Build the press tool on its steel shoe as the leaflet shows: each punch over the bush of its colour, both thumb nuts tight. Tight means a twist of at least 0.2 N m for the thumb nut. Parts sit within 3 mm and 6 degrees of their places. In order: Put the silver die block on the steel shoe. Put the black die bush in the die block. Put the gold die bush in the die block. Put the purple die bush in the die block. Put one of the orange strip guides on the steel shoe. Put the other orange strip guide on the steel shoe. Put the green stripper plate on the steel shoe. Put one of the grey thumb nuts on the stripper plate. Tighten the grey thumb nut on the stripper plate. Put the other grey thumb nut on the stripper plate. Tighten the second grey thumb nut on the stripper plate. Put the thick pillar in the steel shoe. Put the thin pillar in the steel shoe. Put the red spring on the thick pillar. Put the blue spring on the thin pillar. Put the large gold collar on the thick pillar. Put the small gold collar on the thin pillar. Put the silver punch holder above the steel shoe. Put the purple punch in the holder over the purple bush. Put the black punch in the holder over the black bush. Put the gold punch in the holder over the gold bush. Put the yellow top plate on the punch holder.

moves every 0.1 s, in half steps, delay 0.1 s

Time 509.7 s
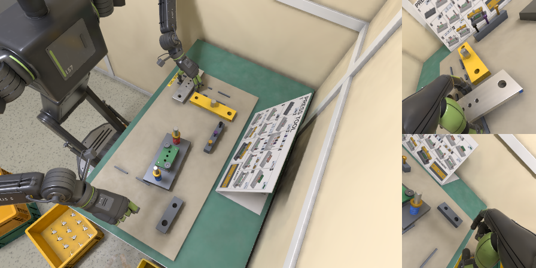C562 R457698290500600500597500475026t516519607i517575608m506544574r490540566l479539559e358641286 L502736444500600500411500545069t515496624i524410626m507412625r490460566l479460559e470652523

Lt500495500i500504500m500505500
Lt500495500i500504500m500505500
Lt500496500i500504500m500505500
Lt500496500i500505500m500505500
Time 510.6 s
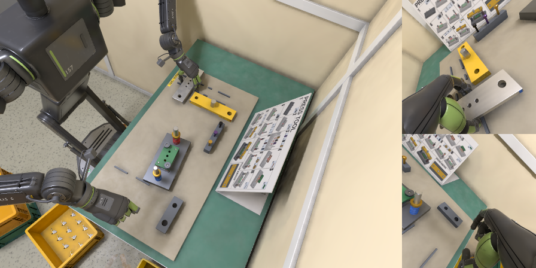C562 R457698290500600500597500475026t516519607i517575608m506544574r490540566l479539559e358641286 L502736444500600500411500545054t515487624i524418626m506417626r490460566l479460559e470652523

Lt502469493i499514498m500515496r500500497
Lt503466491i498517497m500517496r500500497l501500497
Lt503465491i498518497m500518496r500500497
Lr500500497l501499498
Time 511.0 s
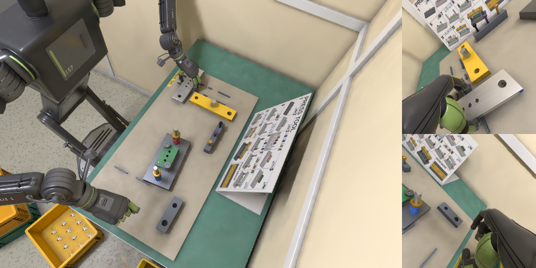C562 R457698290500600500597500475026t516519607i517575608m506544574r490540566l479539559e358641286 L502736445500600500411500545050t515485624i524419625m506419625r490460563l479460557e470652523

Lr500500497l500500498
Lr500500497l500500498
hold
Li499518497r500499497l500499498
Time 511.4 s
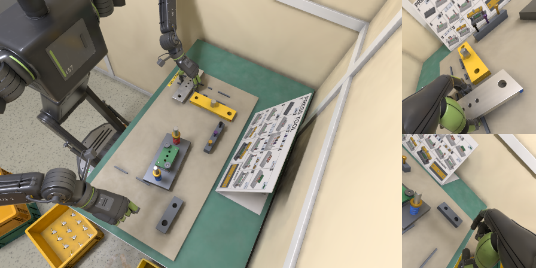C562 R457698290500600500597500475026t516519607i517575608m506544574r490540566l479539559e358641286 L502736445500600500411500545050t515485624i524420625m506420625r491460559l479460554e470652523

hold
hold
L498494501t502465490r499499499l500499499
L498492501
L498488501
